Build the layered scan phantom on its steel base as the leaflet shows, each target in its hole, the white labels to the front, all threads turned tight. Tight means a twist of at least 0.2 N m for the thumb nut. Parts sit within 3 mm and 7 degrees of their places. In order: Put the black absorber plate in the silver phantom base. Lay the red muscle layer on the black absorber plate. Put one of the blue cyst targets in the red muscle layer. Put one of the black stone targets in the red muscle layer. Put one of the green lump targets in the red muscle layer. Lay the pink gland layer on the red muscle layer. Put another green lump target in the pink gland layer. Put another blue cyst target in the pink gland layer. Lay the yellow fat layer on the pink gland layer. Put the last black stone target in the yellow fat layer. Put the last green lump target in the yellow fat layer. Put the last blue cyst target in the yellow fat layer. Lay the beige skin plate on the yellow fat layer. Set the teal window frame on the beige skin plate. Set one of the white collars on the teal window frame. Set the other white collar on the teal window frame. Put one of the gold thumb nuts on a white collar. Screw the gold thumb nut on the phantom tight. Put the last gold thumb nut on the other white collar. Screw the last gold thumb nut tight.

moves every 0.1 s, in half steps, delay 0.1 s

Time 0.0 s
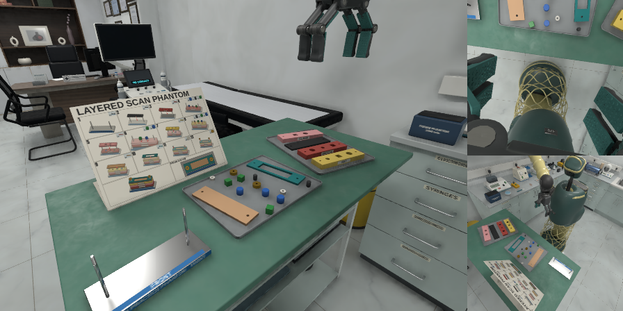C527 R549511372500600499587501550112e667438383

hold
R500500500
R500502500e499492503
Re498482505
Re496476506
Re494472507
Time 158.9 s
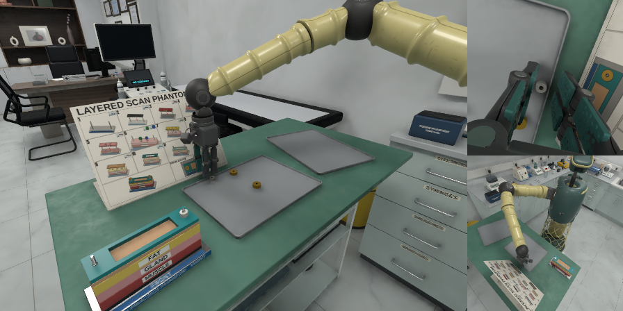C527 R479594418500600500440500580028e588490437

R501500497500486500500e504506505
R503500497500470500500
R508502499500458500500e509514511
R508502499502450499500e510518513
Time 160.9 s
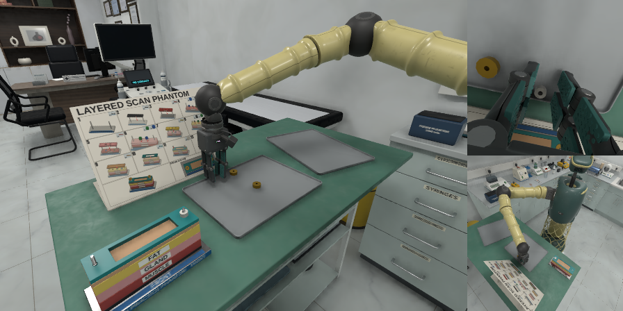C527 R485599417500600500420500440028e595502445

R500518500
R500514500500500500472
R499510498
hold
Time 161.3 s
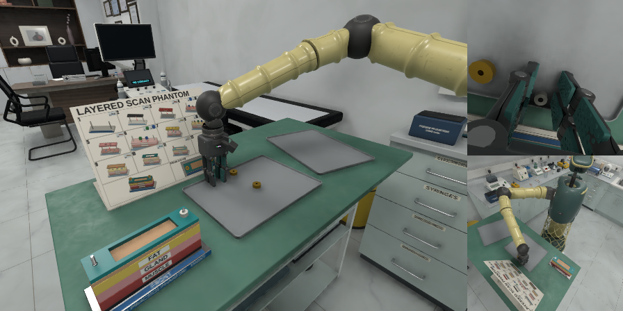C527 R486602417500600500420500441023e594503445

hold
hold
hold
R499478498e505496502
R497456493500502500500e504484498
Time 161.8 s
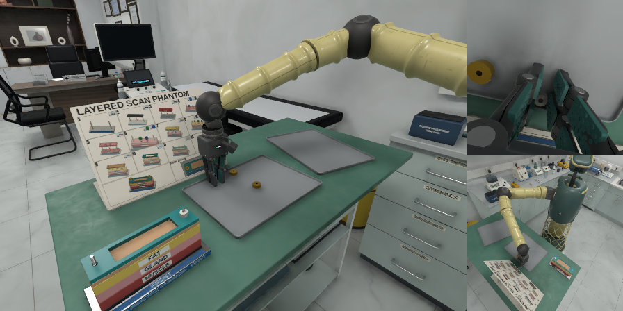C527 R485602417500600500420500441016e594503445

R485442465500514500500e487470484
R469442433500528500500e465462469
R456446406502536499500e445464456
R449452396500542500500
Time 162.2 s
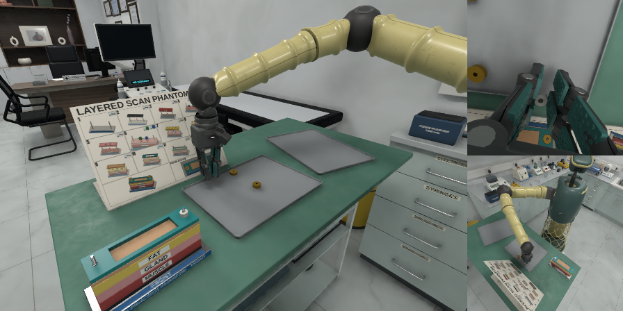C527 R481591407499600500412500452016e591498442

R450458391500544500500
R450458393500544500500e434464437
R450458391498544501500e436470436
R450460391498544501500e438470431
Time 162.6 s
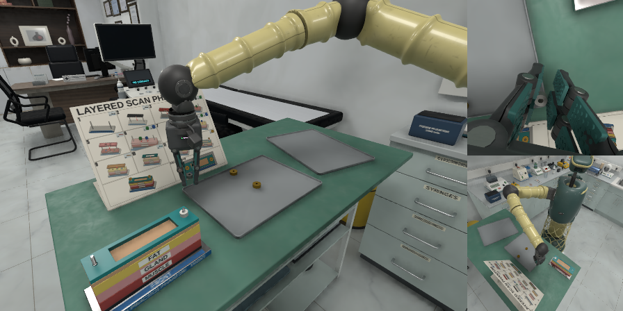C527 R470581384500600500401500483016e577490429

R450458391498544501500e438468424
R449458389501544502500e440470421
R448466387501544502500e439476417
R448478387498544501500e439484413
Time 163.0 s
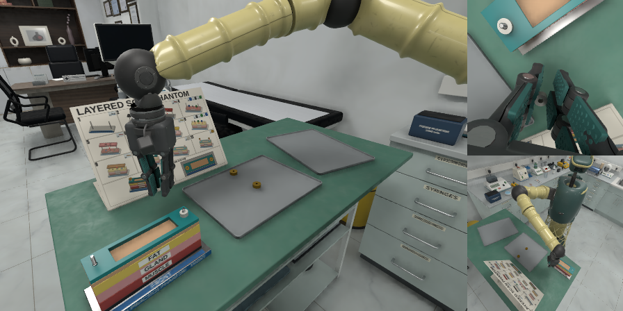C527 R459572361500600500401500517016e563483413

R448490387498546501500e440490408
R448498387501546502500e441496406
R449500389501544502500e444500404
R451502395499542503500e449504406
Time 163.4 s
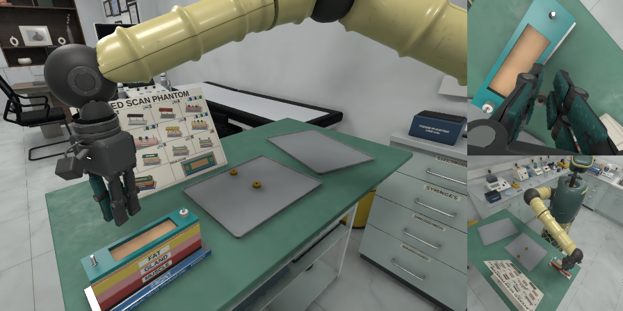C527 R447570336501600500413500549016e550481393

R459502409499536503500e459508418
R466502425499530503500e469506431
R474500444499524503500e476508447
R481500460500516500500
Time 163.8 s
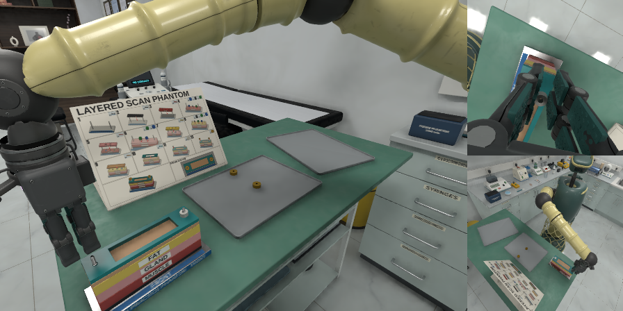C527 R438571318500600500428500570016e540482375

R491500480500508500500
hold
hold
hold
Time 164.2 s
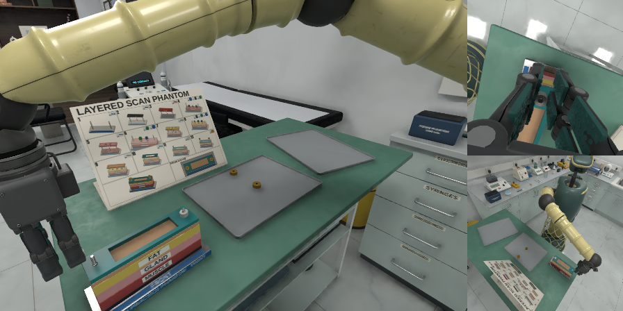C527 R437571314500600500432500574016e538483369

hold
R501502502
R504504505
R508504508
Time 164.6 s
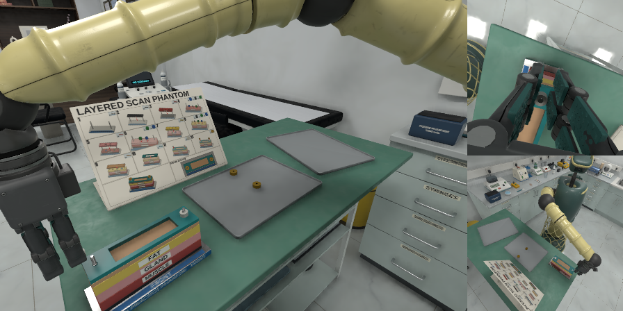C527 R437571314500600500432500573016e538483369

R508504508
R507506506
R507506506
R507506506
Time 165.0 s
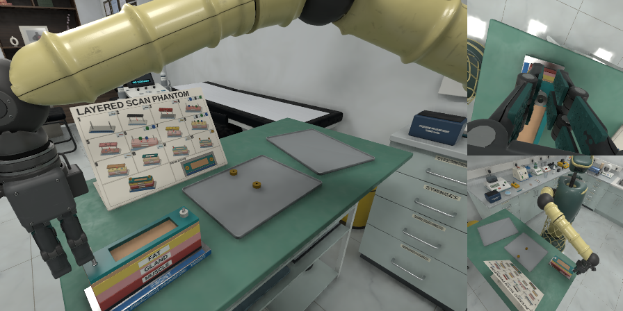C527 R438572316500600500432500573016e539483371

R504504505
R503504503
R502504499
R500506500
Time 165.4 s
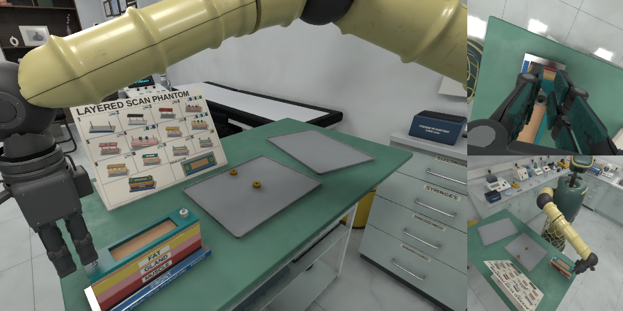C527 R439573317500600500432500573016e539482372

R500504500
R500506500
R500506500
R500508500
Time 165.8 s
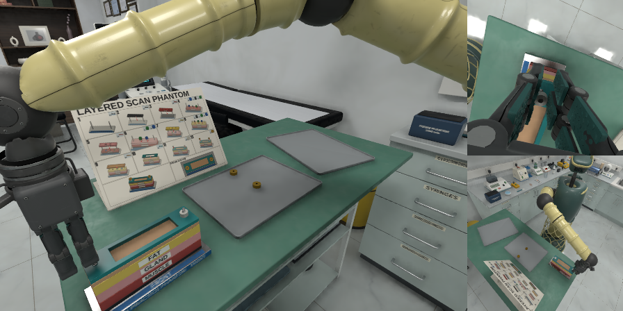C527 R439575317500600500432500573016e539483372

R500510500
R502512499
R501510497
R499510498
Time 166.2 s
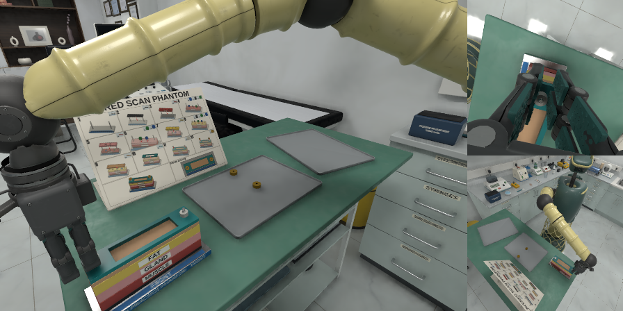C527 R439577317500600500432500573016e539484372

R500510500
hold
hold
hold
R500500500500500500510
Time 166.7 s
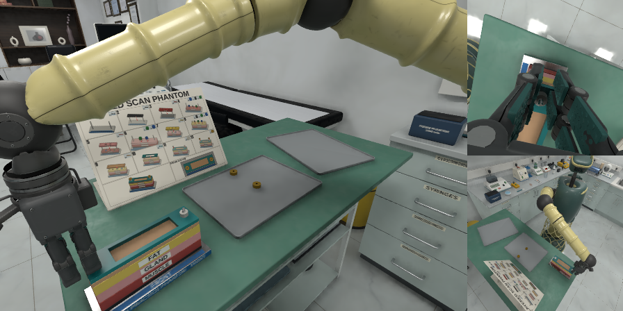C527 R439578317500600500432500573016e538484372

R500500500500500500509
hold
hold
R500488500
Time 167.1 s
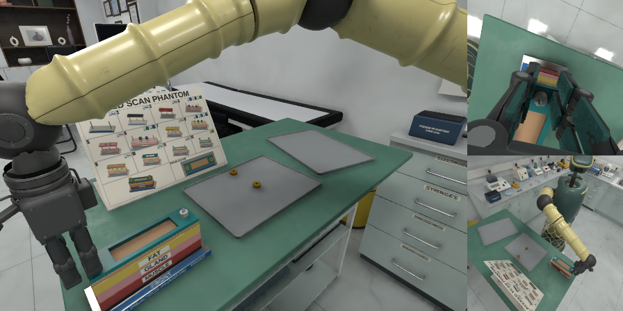C527 R439578317500600500432500573025e538484372

R503468501e507488506
R519456520500492500500e521476528
R547462554500480500503e540468563
R568476584500470500505e559466592
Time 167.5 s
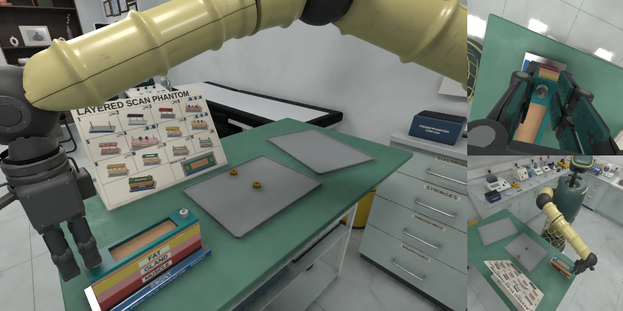C527 R441573318500600500430500572025e541482375

R580492596500464500500e566474605
R583498599499462498503e571482607
R586500600499462498500e577488604
R589500602501462497503e580494601
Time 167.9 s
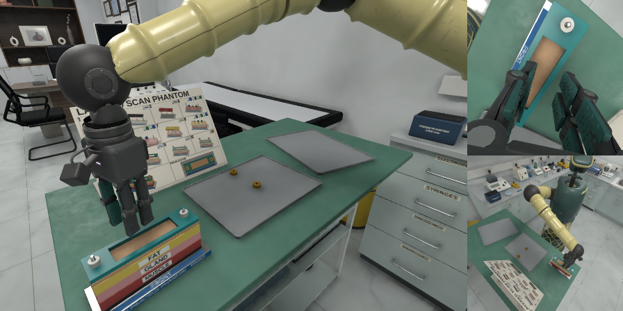C527 R457570337499600500415499552033e554475396

R589500602501462497500e583498598
R586504600501462497500e585504594
R585512599501462497500e588510589
R583522599499462498500e588518584
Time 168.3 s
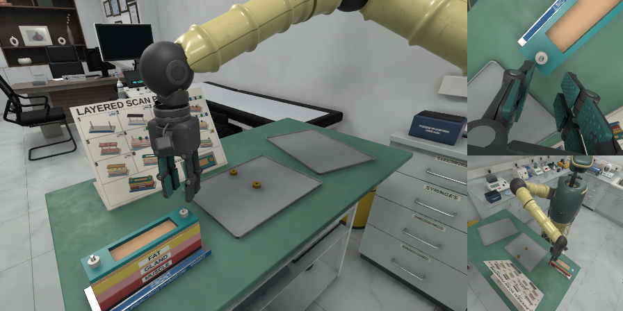C527 R475571359499600500404499527036e573475417

R583536598499462498500e586526579
R581548594501464497503e583534573
R578552591501466497500e583538569
R578552591501466497500e583538563
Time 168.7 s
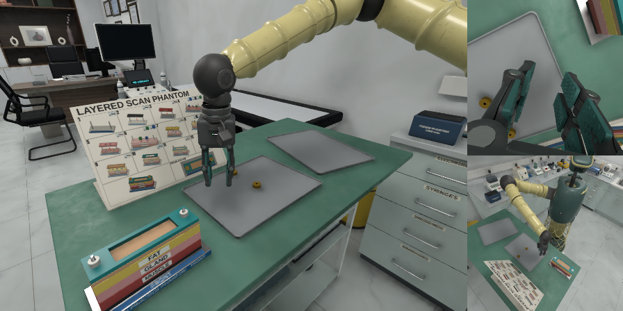C527 R493578379499600500400499499039e592480435

R577550589502466499500e585538557
R571546581502468499500e579538549
R560540570501474497500
R546530557501480497500
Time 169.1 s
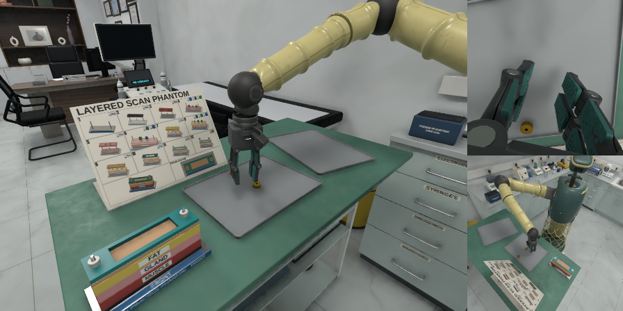C527 R510589398499600500403499474039e610488447

R534522540500484500500
R523514523500490500500
R511506511
R501500502502498499500
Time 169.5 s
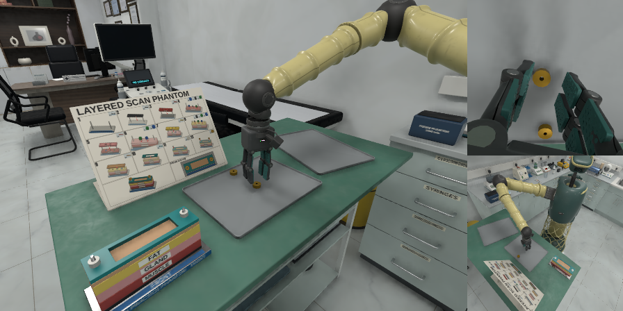C527 R518594407499600499407499462039e620492452

hold
hold
hold
R500518500e497514503
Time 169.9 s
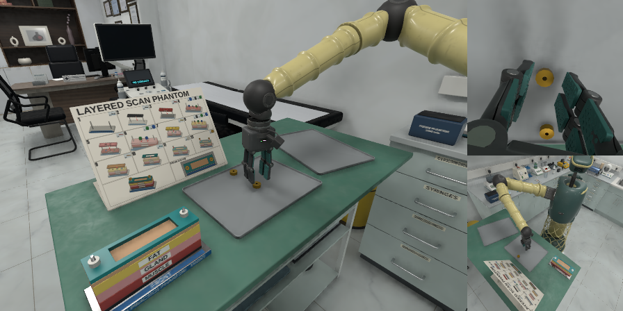C527 R518594408500600500408500461039e620492452

R500534500e491520504
R500538500e491520504
R499530498
R501518497
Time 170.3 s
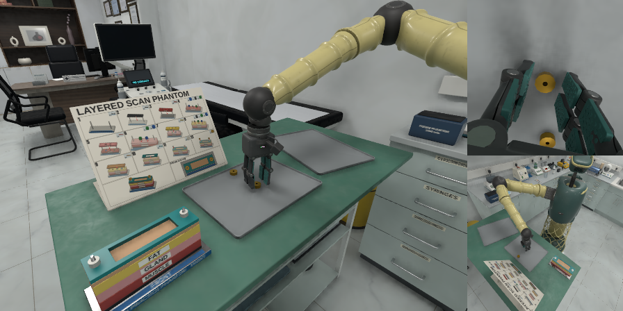C527 R518600408500600500408500462039e619495452

hold
hold
R500500500500500500461
hold
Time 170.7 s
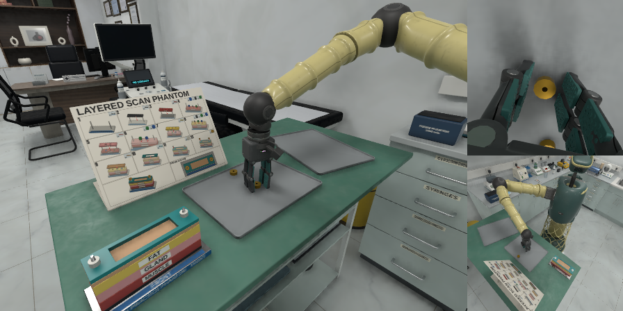C527 R518602408500600500408500462039e618496453

hold
hold
hold
hold
R499482498
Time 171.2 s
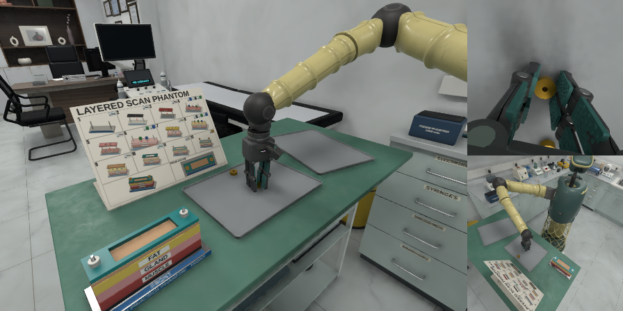C527 R518602408500600500408500461024e618496453

R498464494500498500500
R487448479500490500500
R474442459500478500500e477478486
R461446438499466498500e457480479
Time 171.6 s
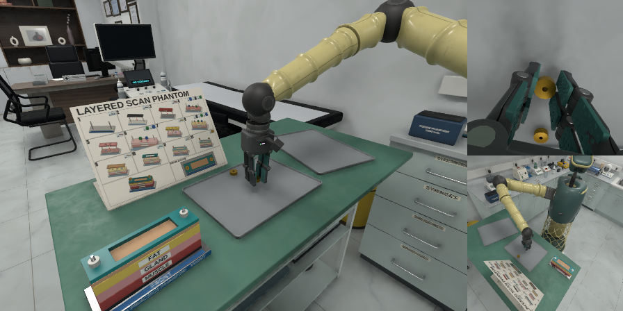C527 R516594405499600500410500457024e618493451

R454456426499456498500e441482473
R449462422500454500500e435484469
R449462420500454500500e434486467
R449462420500454500500e433488465
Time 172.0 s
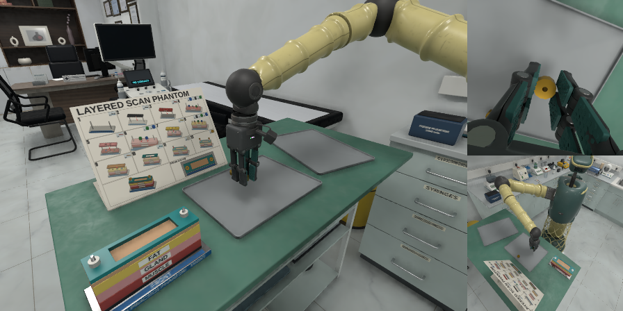C527 R506584390500600500428500431024e606488446

R449462420500454500500e434488463
R451462421500454500500e436490462
R449462420500452500500e437492459
R449464420498452501500e436494457
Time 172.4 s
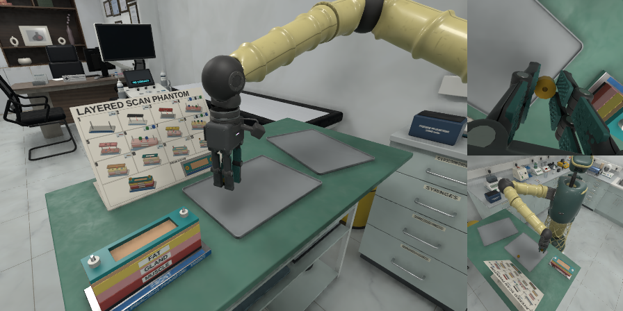C527 R495576373501600500457500410024e592486438

R449470420498454501500e438498457
R449480422500454500500e437502455
R454490428500458500500e440508456
R465496443501468502500e456508467
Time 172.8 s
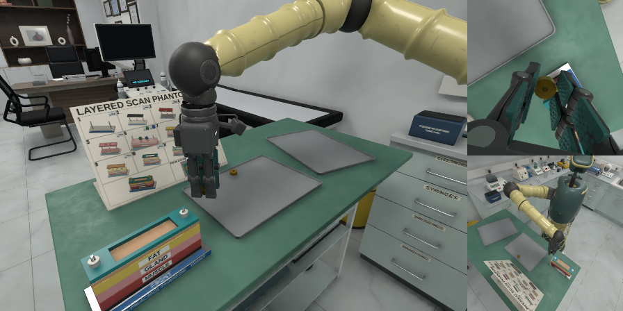C527 R484571356501600500490500400024e578485428

R476500464501478502500
R490500482
R498500494498498501500
hold
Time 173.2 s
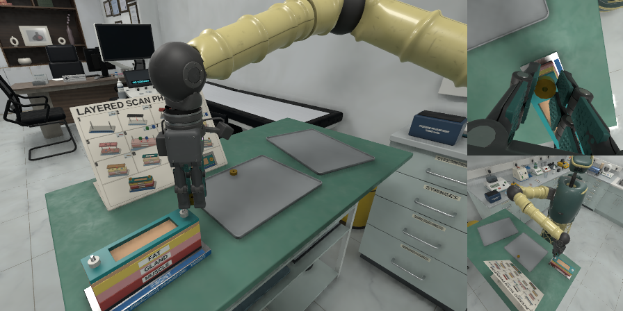C527 R480570349500600500504500400024e570486422

hold
hold
R495500498
R491502499
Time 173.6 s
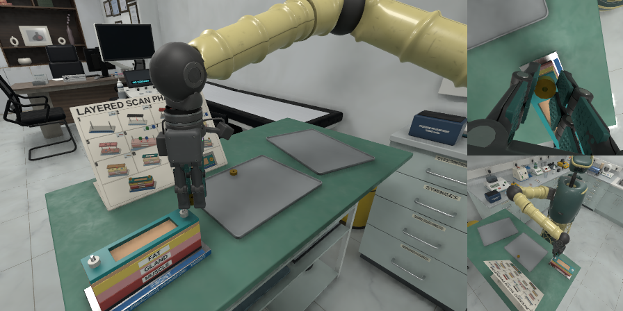C527 R480571349500600500504500400024e570487422

R489504500
R488504498
R490504498
R491504499
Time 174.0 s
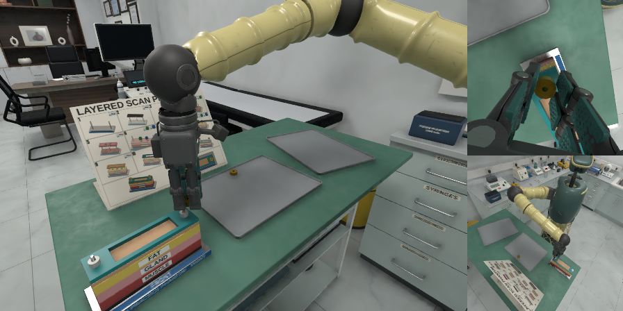C527 R477571349500600500504500400024e569487421

R489502500
R489502500
R490504498
R495506498
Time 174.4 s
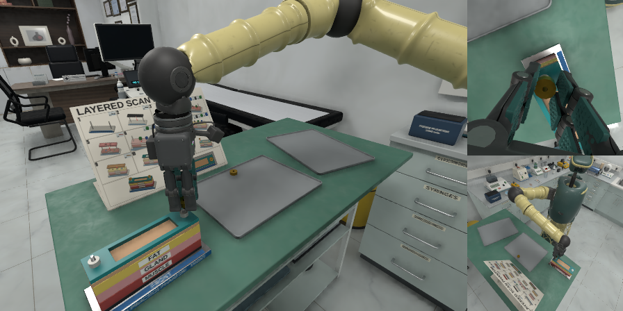C527 R475572349500600500504500400024e567488420

R497504499
R500504500
R500504500
R499504498
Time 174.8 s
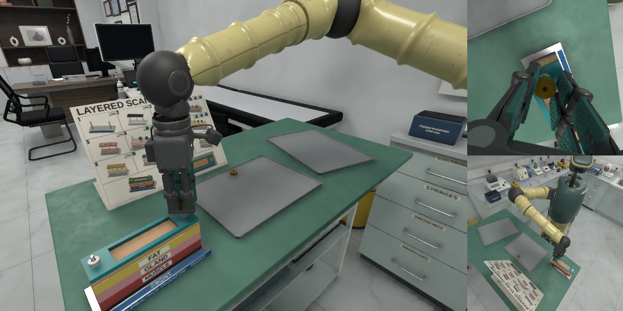C527 R475574349500600500504500400024e567488420

R499504498
R500506500
R500510500
R500510500
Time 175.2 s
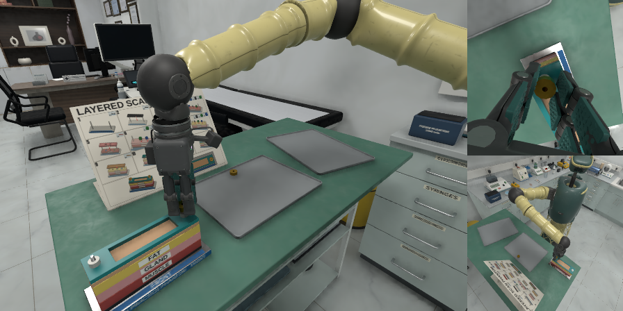C527 R474575349500600500504500400024e566489420

R500500500
hold
hold
hold
hold
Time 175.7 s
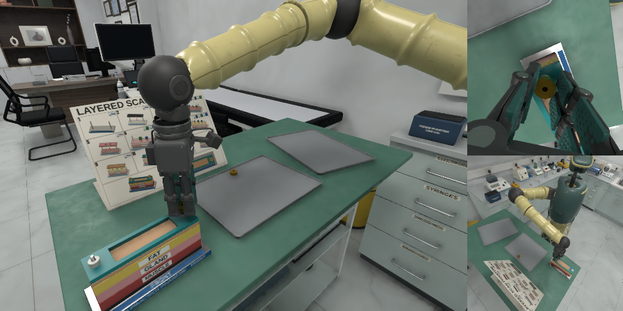C527 R474575349500600500504500400024e566489420

hold
R499500498500526500500
R499500498500556500500
R499500498500580500500e501476487
R499500498500596500500
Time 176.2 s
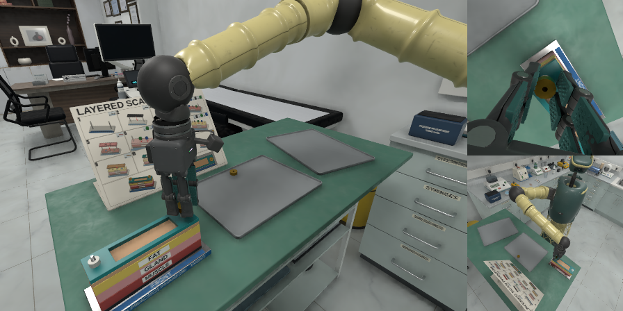C527 R474575349500600500476500403024e566486418

R500500500500604500500e503466481
R500500500501606502500
R500500500501608502500e503462477
R500500500499608503500
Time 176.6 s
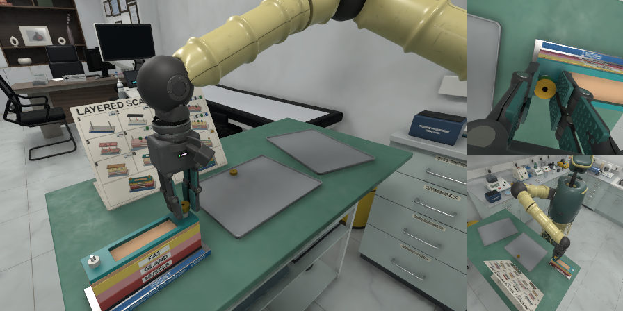C527 R474575349500600500415500447024e567479414

R500500500499606503500
R500500500500606500500e501456467
R500500500500606500500
R500500500500606500500e501456461
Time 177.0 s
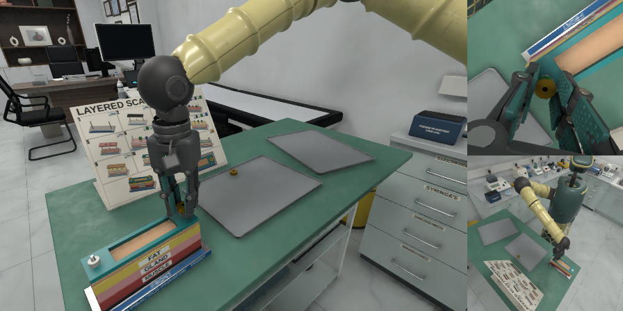C527 R474575349500600499403500525024e567470408

R500500500500606500500
R502500499500606500500e501456452
R502500499502606499500
R502500499502606499500e499456442
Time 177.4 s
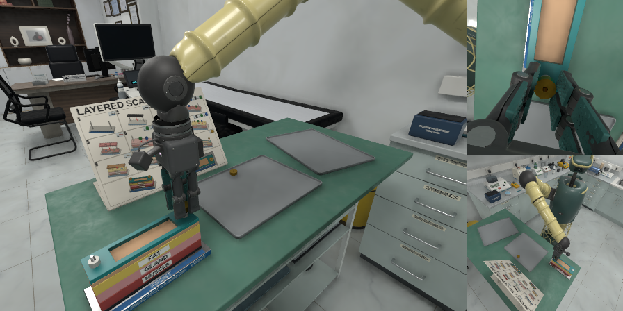C527 R474575349500600499450501586024e567461398

R502502499500606500500
R502502499500606500500
R503502501502606499500e496458430
R502502499502606499500
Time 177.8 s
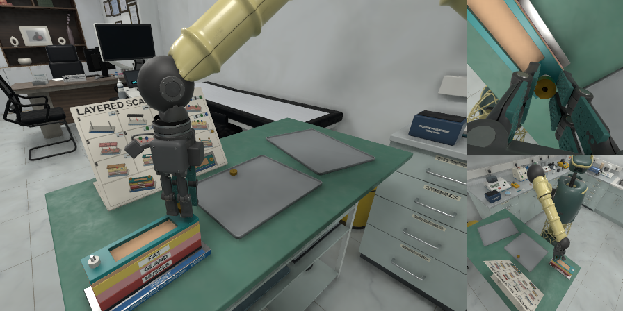C527 R474575349500600499527501596024e567451385

R503502501500606500500
R502502499502606499500e496468419
R502502499502606499500
R503502501500606500500
